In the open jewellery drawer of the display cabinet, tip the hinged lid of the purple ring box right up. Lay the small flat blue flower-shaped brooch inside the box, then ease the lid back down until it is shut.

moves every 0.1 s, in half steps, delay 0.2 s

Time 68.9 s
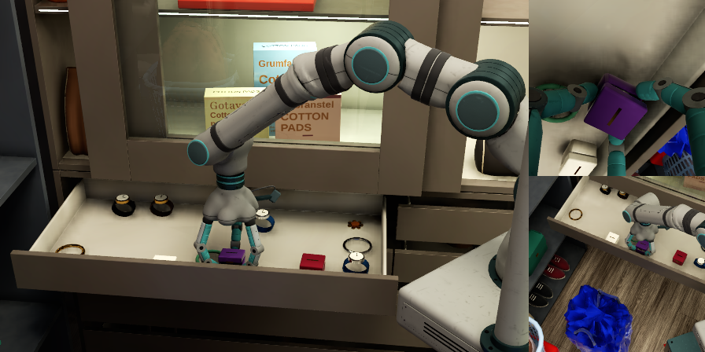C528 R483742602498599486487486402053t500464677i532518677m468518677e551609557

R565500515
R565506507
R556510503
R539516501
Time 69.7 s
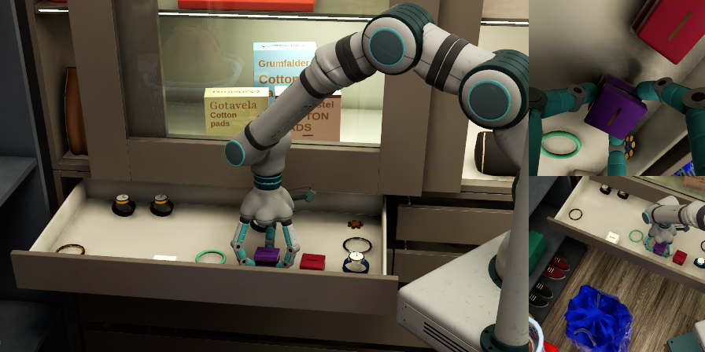C528 R502746607498599488487487402053t500464677i532518677m468518677e559602560

hold
Rt500523490i463483478
hold
Rt500499499i485494493m514495494
Rt500485500i509505499m491505499
Rt500484500i507505498m493505498
Rt500485500i507507498m493506498
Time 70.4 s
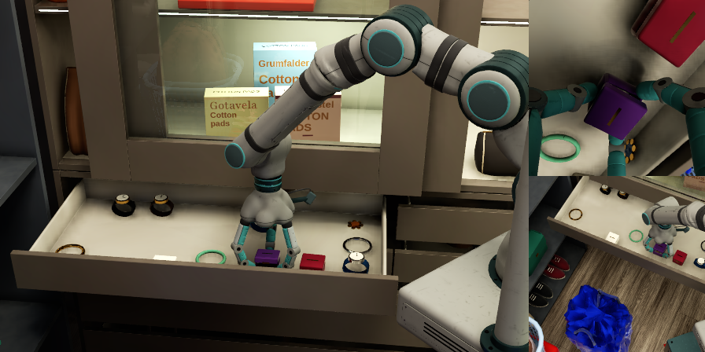C528 R502746607498599488487487402054t500463677i533518678m467518677e558603561

Rt500499500i511507500m490507500
Rt500505501i506504502m494504502
Rt500506502i503501503m497502503
Rm501499502
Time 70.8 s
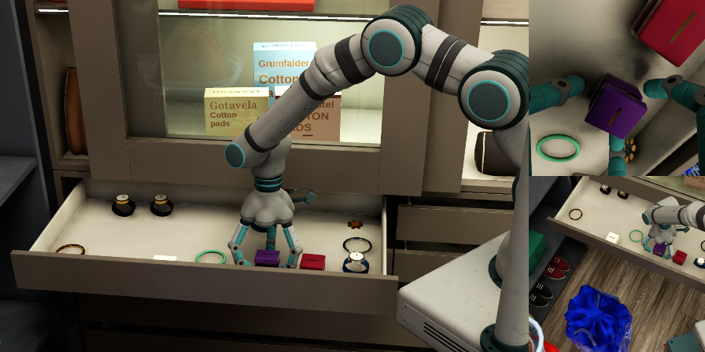C528 R502746607498599488487488402080t500447677i541524675m458524675e558603561

Rt500500501
Rm501499501
Ri499500501
hold
hold
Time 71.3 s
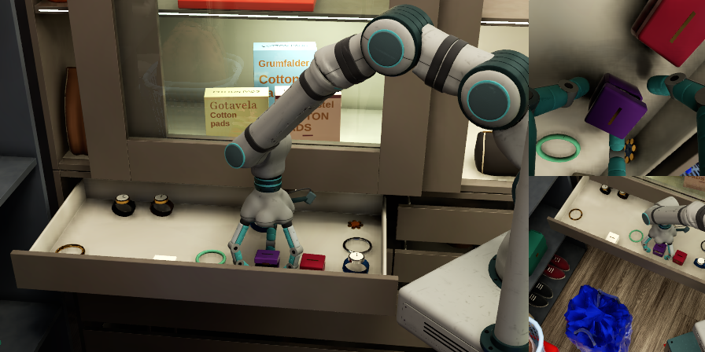C528 R502746607498599488487487402080t500452679i544526679m456525679e558603561

R500498500504500499500
R498494500510500498500
R500488500516500498500
R500484500522500497500
R498480500528500496500
R500480498532500495500
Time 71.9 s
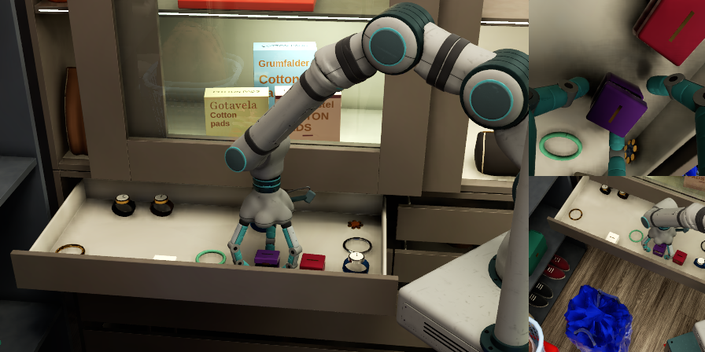C528 R502745607499600494487494401080t500452679i544526679m456525679e559601558

R499482496534500496500e503472460
R497486495534500496500
R498492492534500496500
R500496492534500496500
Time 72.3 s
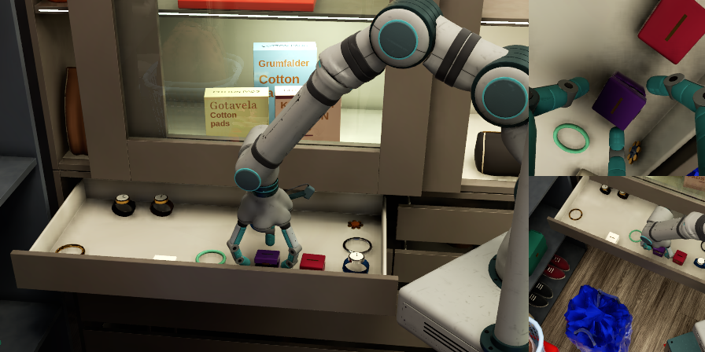C528 R502741608502599517487517402080t500452679i544526679m456525679e560595550

R500498492534500496500
R499496494534500496500
R499496494530500497500
R499498494526500498500
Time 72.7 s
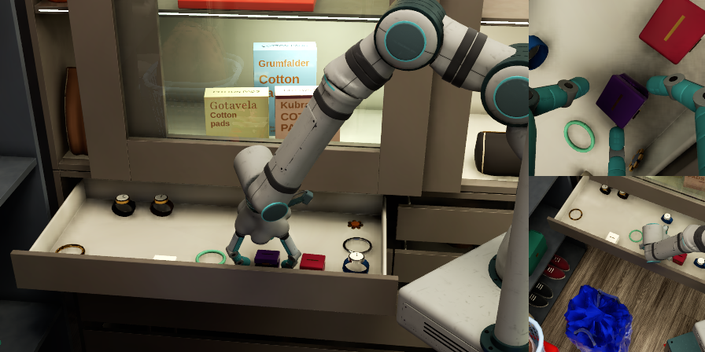C528 R502740607506591541488541410080t500452679i544526679m456525679e560594543

R497498497518500498500
R498500499512500499500
hold
hold
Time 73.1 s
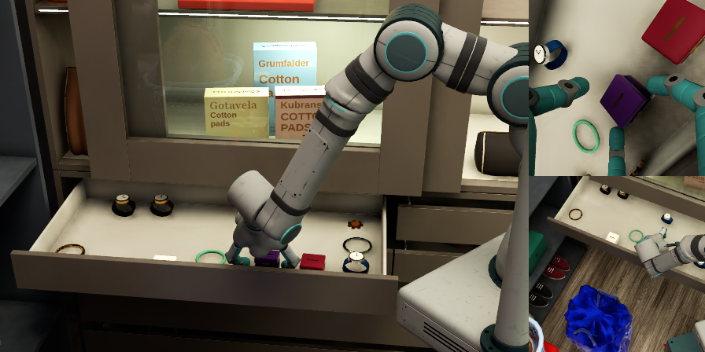C528 R501739606508582557489558419080t500452679i544526679m456525679e559597539

R500498500
hold
Ri490494500m511494500
Ri490494501m510494501
Ri490494500m510494500
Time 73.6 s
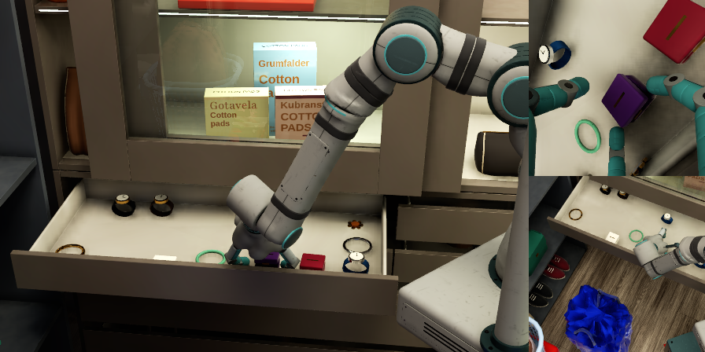C528 R501739606508580559489560421080t500452679i544526679m456525679e559598539

Ri490494499m510495499
Ri489494499m510494499
Ri487494498m513494498
Ri484494496m515495497
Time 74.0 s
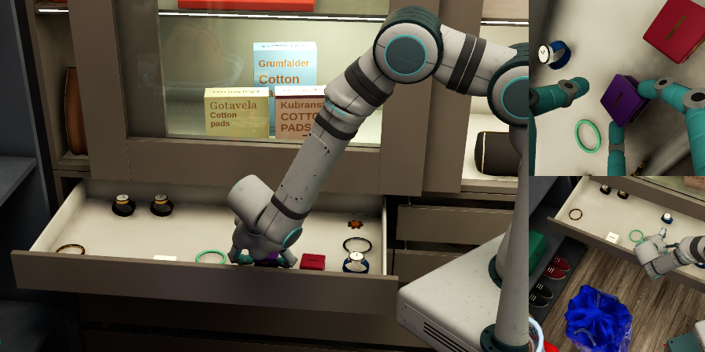C528 R501739606508580559489560421064t500452679i534519680m466519680e559598539

Ri480495493m519497494
Ri478498492m522499492
Ri477500492m524501492
hold
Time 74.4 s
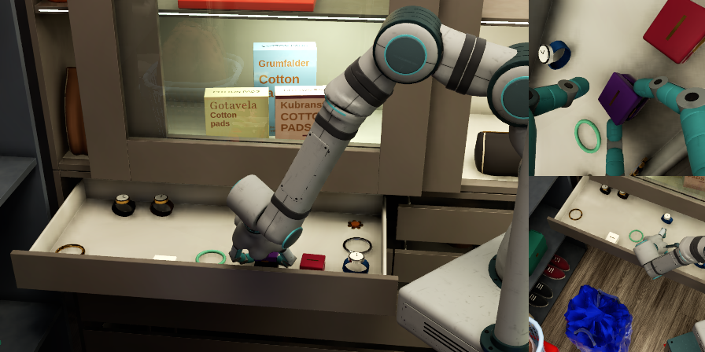C528 R501739606508580559489560421061t500452679i533515681m467515681e559598539

hold
hold
R503494505486500501500
R505488511472500503500
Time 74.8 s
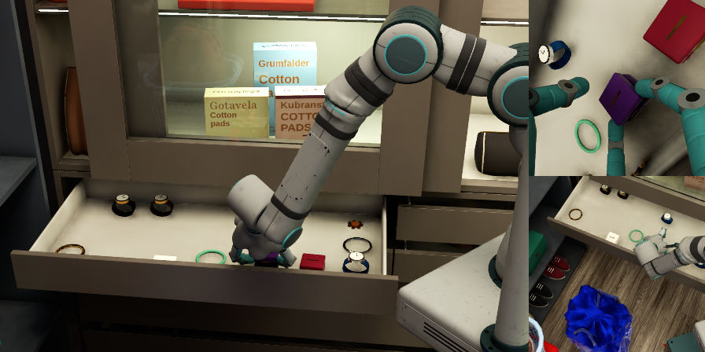C528 R501739606508580559489560421061t500452679i533517681m468517681e559598539

R502484516468500503500
R501488514466500504500
R501490514466500504500
R502490516468500503500
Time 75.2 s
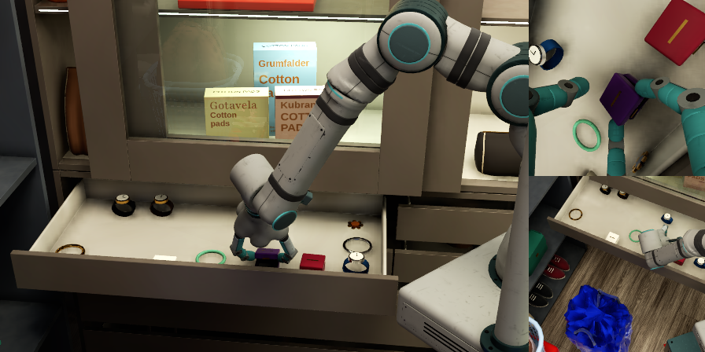C528 R502737608506589546488546412061t500452679i533517681m468518681e561594542

R502492516468500503500
R502494516466500504500
R504496516466500504500
R503498514466500504500
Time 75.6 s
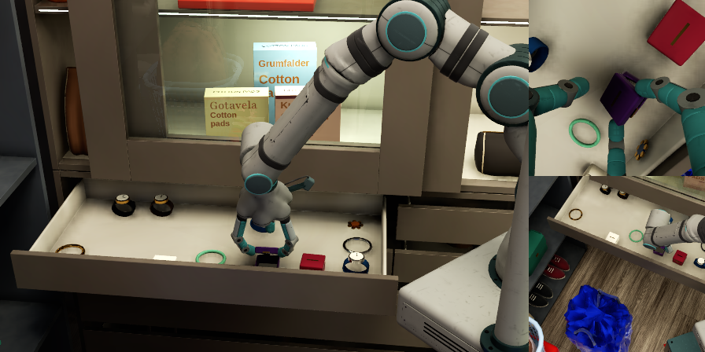C528 R502735611503597522487523404062t500452679i533517681m468518681e562592548

R501498514466500504500
R502500516466500504500
R502504516466500504500
R502506516468500505500
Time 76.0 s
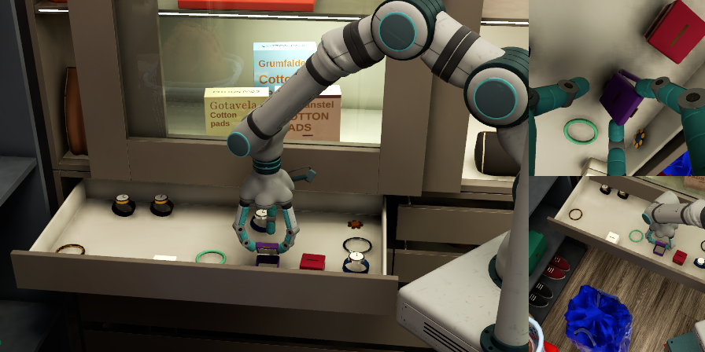C528 R502735613500600497486497401061t500452679i533517681m468518681e561595558

R502506510480500503500
hold
hold
R502502500500500500500
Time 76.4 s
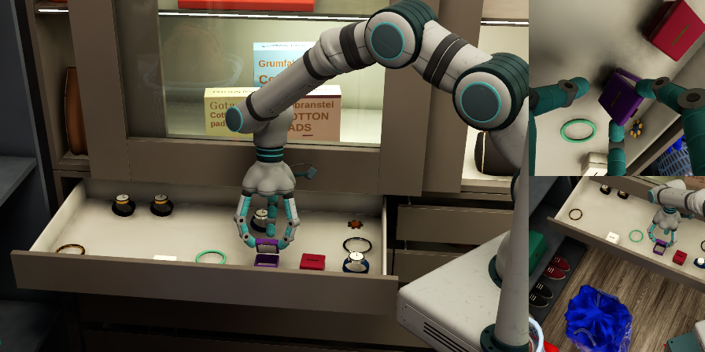C528 R502735615497597476487476404062t500452679i533517681m468518681e561603567

hold
Ri509505500m489507500
Ri511506500m490506500
Ri512506500m490505499
R500500500i509505499m490504499
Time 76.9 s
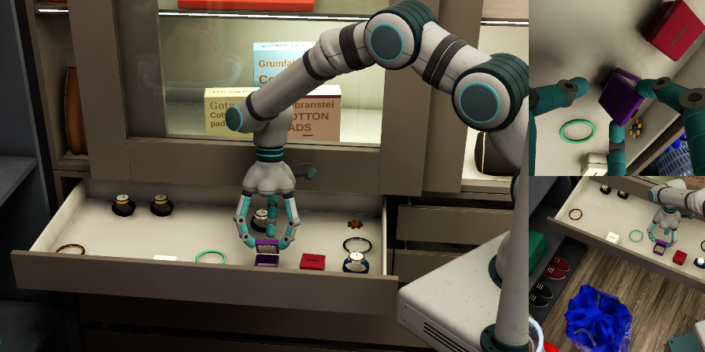C528 R503736615497597476487476404067t500452679i536519681m464521681e561603568

Ri502503499m496502499
Ri499501499m499501499
Ri498500499m502500499
Ri499500499
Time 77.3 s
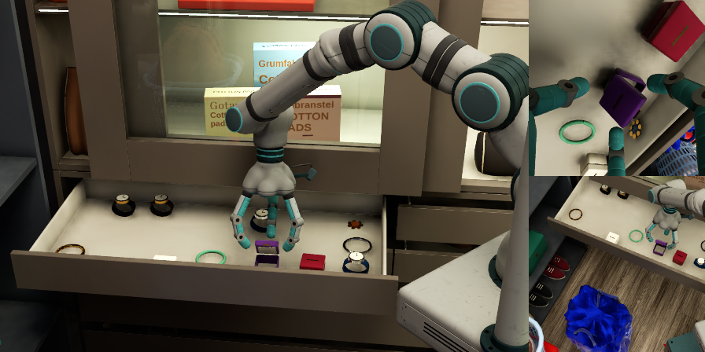C528 R503736615497597476487476404080t500452679i545525680m455525680e561603568

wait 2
R500498498504500499500
R500498498510500500500
R499498496518500498500
R501496494524498496500
R498496492530498495500
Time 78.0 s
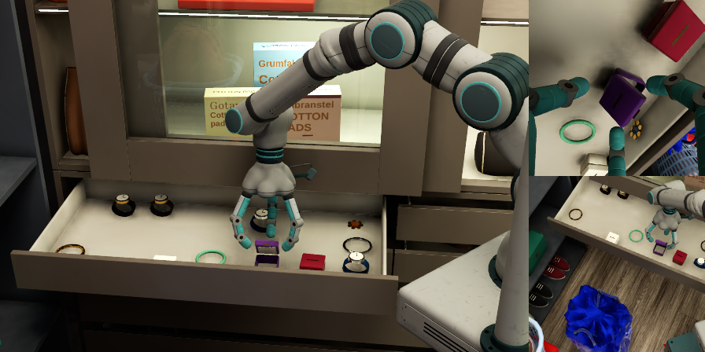C528 R503736615497598479487479403079t500452679i544525679m456525679e561602566

R499496494536500496500
R498496492538500495500
R500496492536498496500
R500496492536498496500
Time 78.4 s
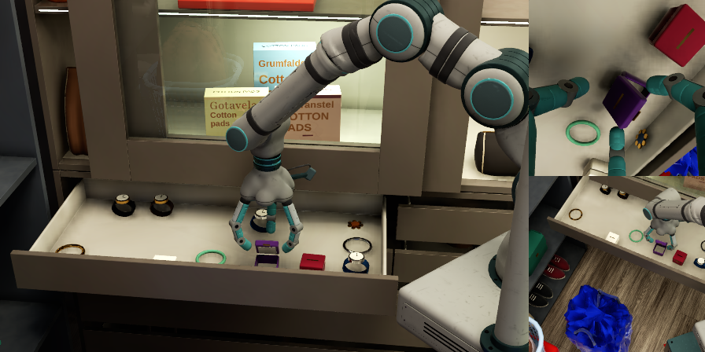C528 R503735615500600501487501401079t500452679i544525679m456525679e561595558

R498496492536498498500
R498498490536498498500
R498498492536500496500
R498498492536500496500
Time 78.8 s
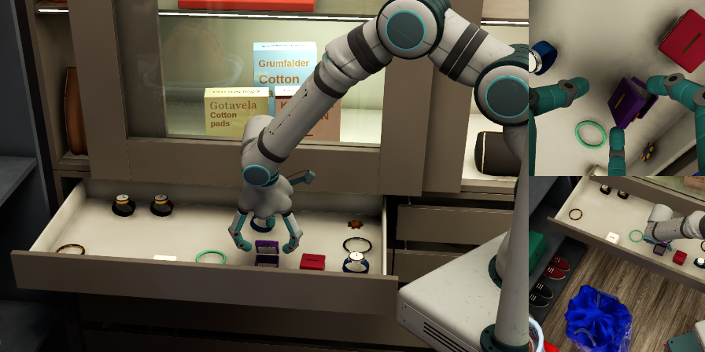C528 R502734614503596527489528405079t500452679i544525679m456525679e563591549

R499498494536498498500
R499498494536498498500
R499498494536498498500
R497498495536498496500
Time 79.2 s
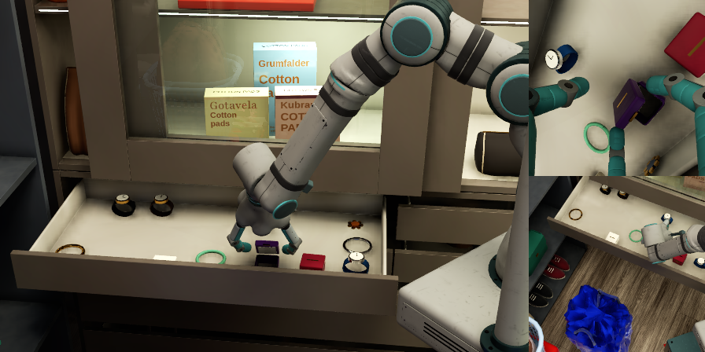C528 R502733613506585552491552415079t500452679i544525679m456525679e563593543

R499500494536498496500
R499500494532500497500
R499498494528500497500
R499498496520498499500
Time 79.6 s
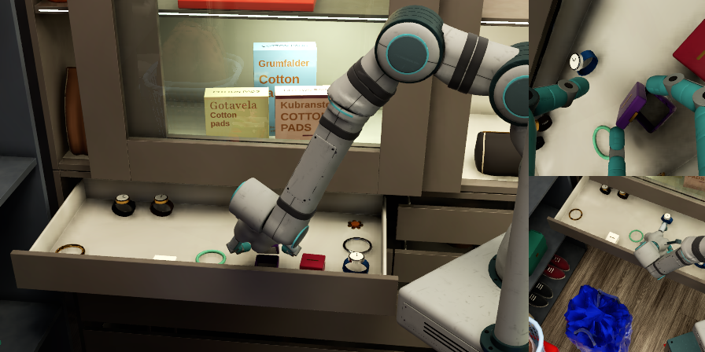C528 R502733612507568573494573432079t500452679i544525679m456525679e559599539

R500500498514498499500
hold
hold
hold
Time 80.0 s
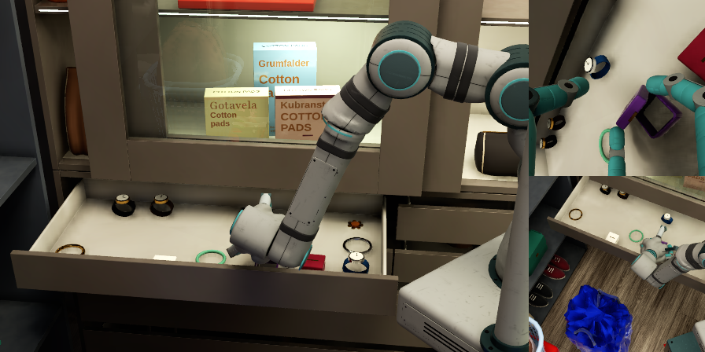C528 R501732612507555583495583445079t500452679i544525679m456525679e556604537

Rt500513500i490494500m510494500
Rt500514502i489494501m510494501
Rt500515500i489494500m511494500
Rt500511499i490495499m510494499
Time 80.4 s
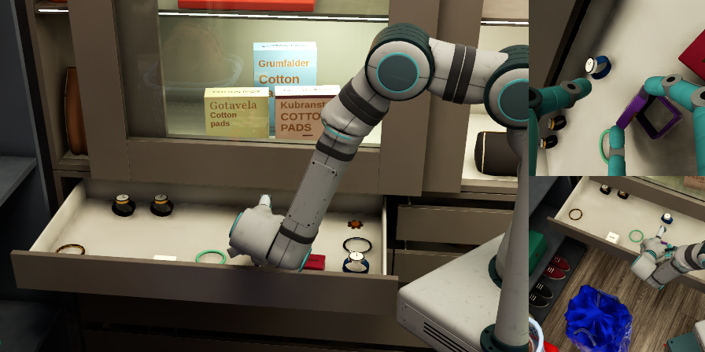C528 R501732612508555583495584446067t500459679i539522680m461523679e556604537

Ri489494498m511494498
Ri486493497m514493497
Ri484494496m516495496
Ri480496494m519496494
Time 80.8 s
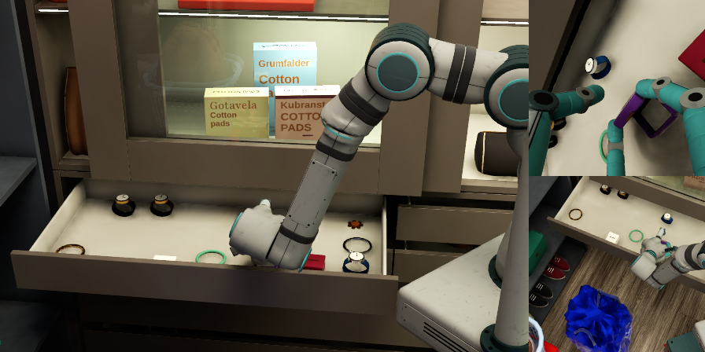C528 R502732612508555583495584445048t500472679i533517681m467517681e556604537

Ri478499492m522498492
Ri476501492m524501492
hold
hold
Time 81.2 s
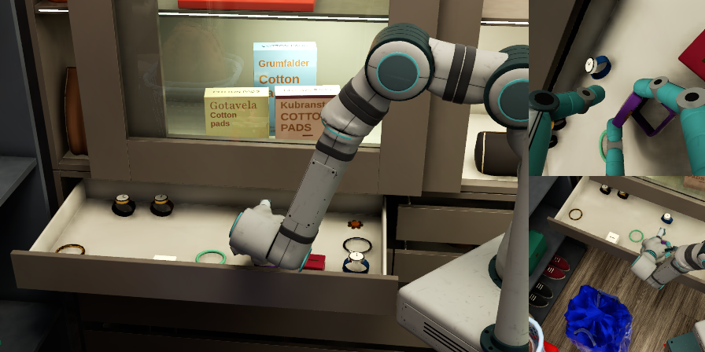C528 R502732612508555583495584445046t500473679i533515681m467515681e556604537

hold
hold
R502496508486500501500
R502492518472500503500
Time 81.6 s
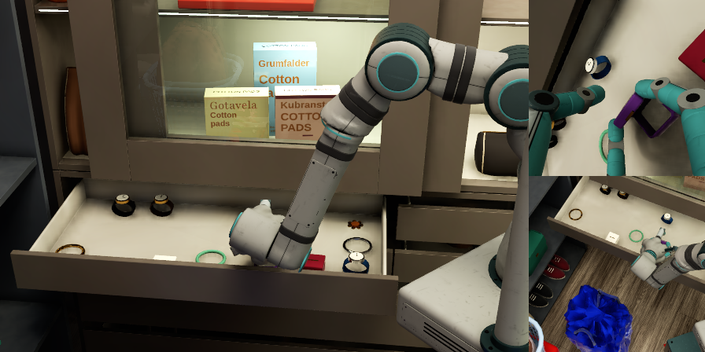C528 R502732612508555583495584445048t500473679i533517681m467517681e556604537

R501488522466500504500
R505492519464500504500
R503494520464500504500
R503498520466502502500
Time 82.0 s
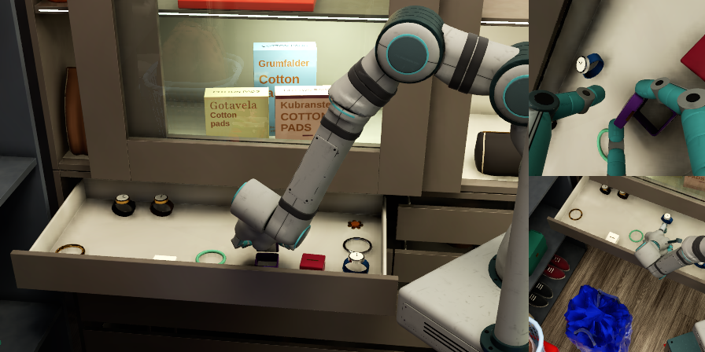C528 R502731615506570571494571430048t500473679i533517681m467518681e560598540

R501498522466502502500
R501500522466500504500
R501500520466500504500
R503502520466500502500
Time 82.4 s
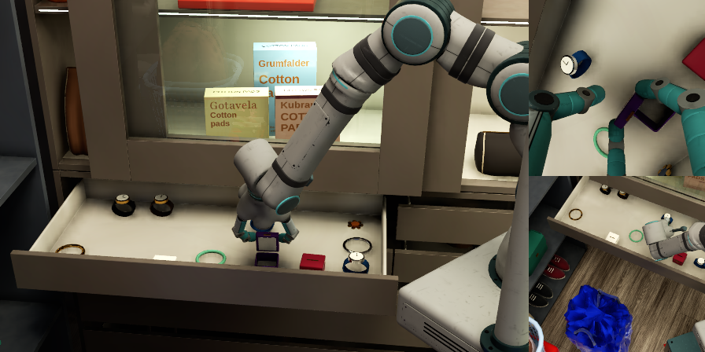C528 R502731619505587550492550414048t500473679i533517681m467518681e564592545

R503504520466500502500
R502508518466500502500
R502508518466500502500
R502510518466500502500
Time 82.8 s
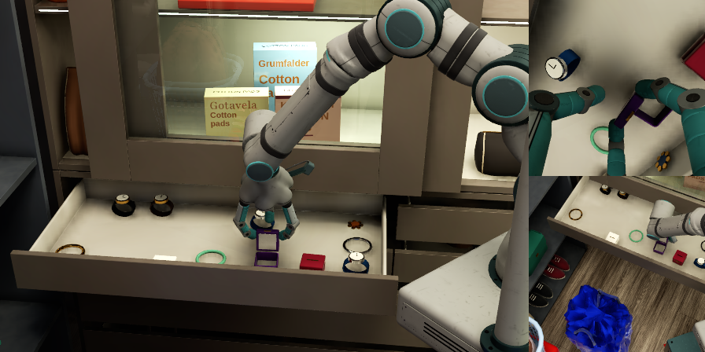C528 R503733623502596526491526404048t500473679i533517681m467518681e563592552

R502514516466500502500
R501516514468500503500
R500510508478500503500
R500504502
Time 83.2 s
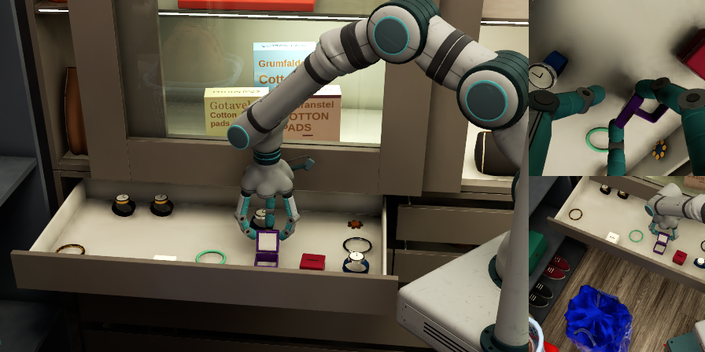C528 R503736626500600501491501400048t500473679i533517681m467518681e561598562

hold
hold
Ri511506500m488507500
Ri510506499m489506500
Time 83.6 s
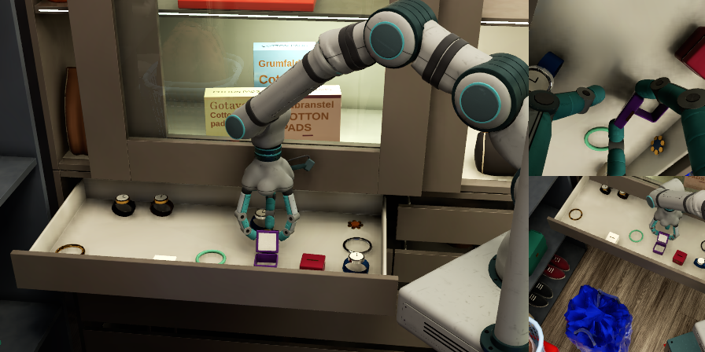C528 R503736626499600494491494401048t500473679i533517681m467518681e560602566

Ri510505499m489506500
Ri510505499m492504499
Ri504503499m498502498
Ri501502499m501500498
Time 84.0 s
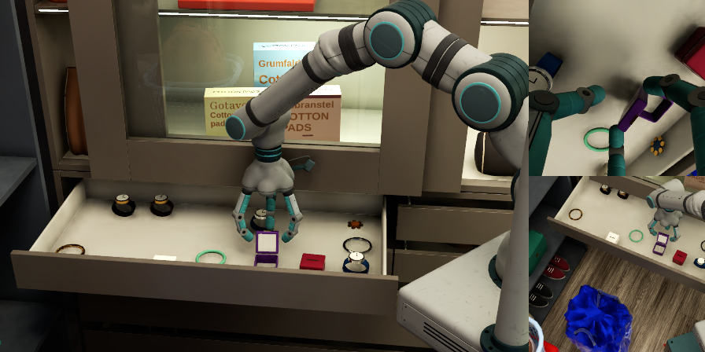C528 R503737626499600494491494401063t500473679i542523680m456524681e560602566

hold
hold
Ri499500500
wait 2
R500492500
R500482498
R497470495500496500500
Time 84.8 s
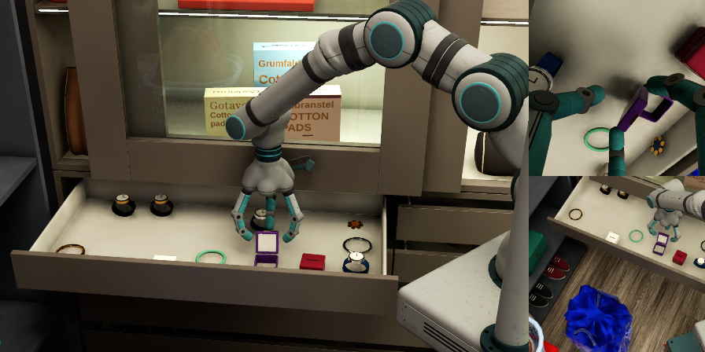C528 R503736626499600495491495401065t500473679i544525679m456525679e560602566

R496462491502492500500
R490460484502488500500
R487464478501482498500
R481472474503474497500
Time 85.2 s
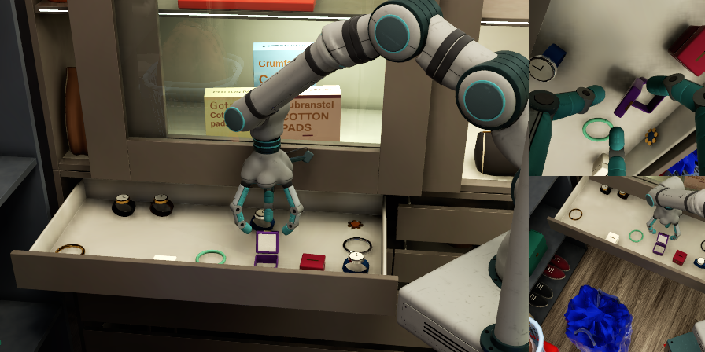C528 R502730624499600496495496400065t500473679i544525679m456525679e562598564

R476478469506468499500
R473484465506468499500
R471490464505468497500
R469496464505466497500
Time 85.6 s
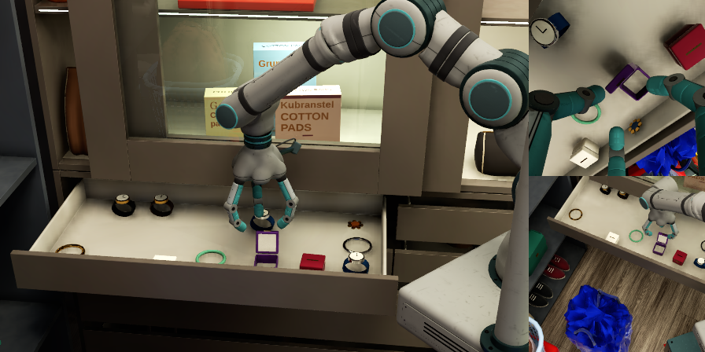C528 R498724618501600499515499401065t500473679i544525679m456525679e562594559

R467500463506466499500
R464502461506466499500
R464502461506468499500
R466504461504468499500
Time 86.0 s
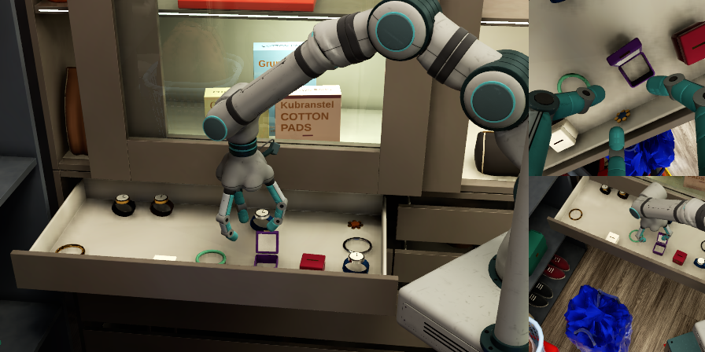C528 R491723610503600504540503408065t500473679i544525679m456525679e559593553

R466504461504466499500
R466504461506466499500
R467502463506468499500
R469502466506472499500
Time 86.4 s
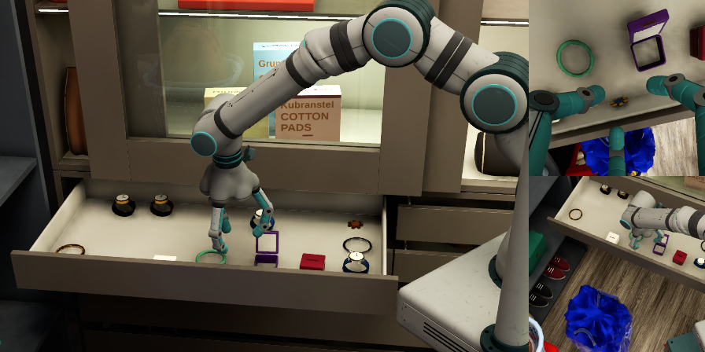C528 R483724602503600509562505422065t500473679i544525679m456525679e556594548

R473502472504476499500
R480502478502482500500
R489500486502488500500
R495500495
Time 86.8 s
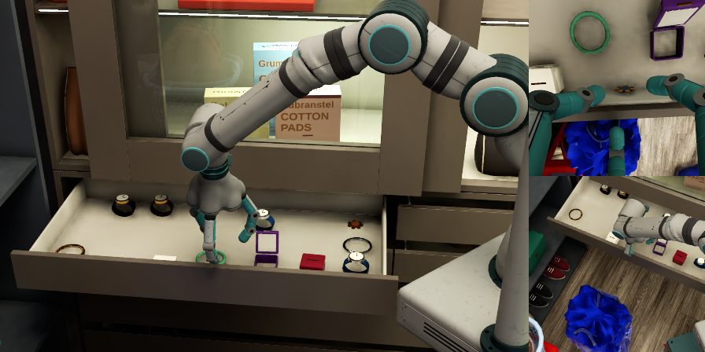C528 R476724595502599513577507436065t500473679i544525679m456525679e554595543

R500500498500498500500
hold
R500500500
Rt500486500i492495500m487508500
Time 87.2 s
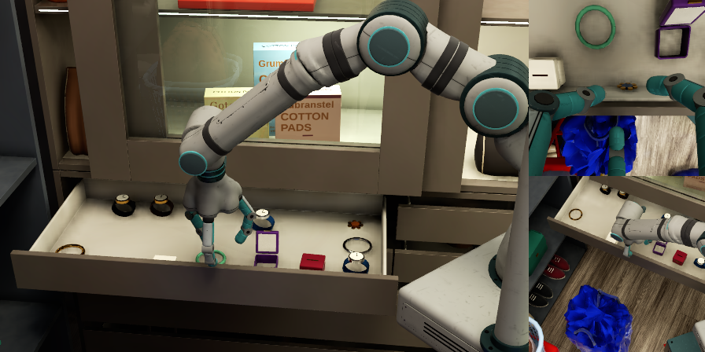C528 R475725594502599514579507439065t500473679i544525679m456525679e553595542

Rm482511501
Rm482511501
Rm481511499
Rm481511498
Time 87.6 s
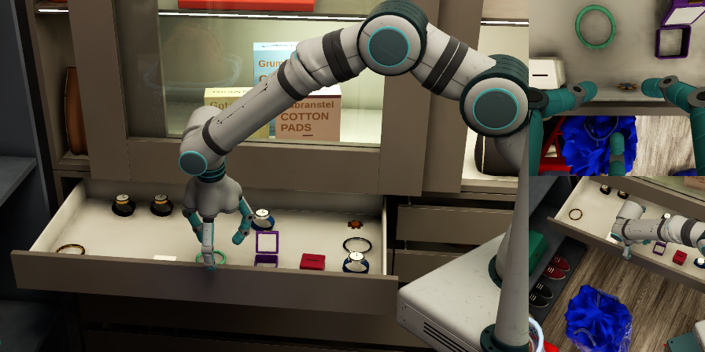C528 R475725594502599514579507439079t500461679i537521679m443533680e553595542

Rm481511497
Rm481511495
Rm482511493
Rm482510492
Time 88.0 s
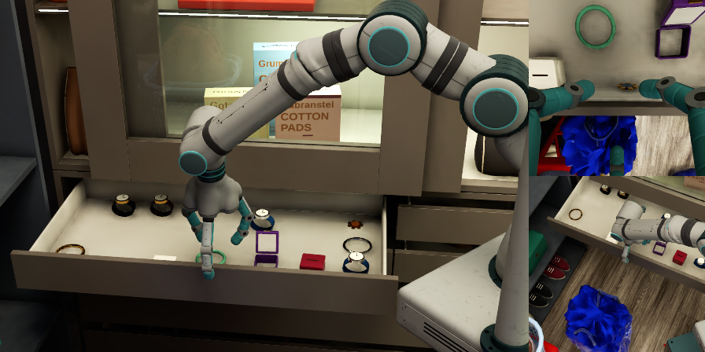C528 R475725594502599514579507439097t500459679i536521679m420546678e553595542

Rm485509493
Rm489506495
Rm492505496
Rm493504497
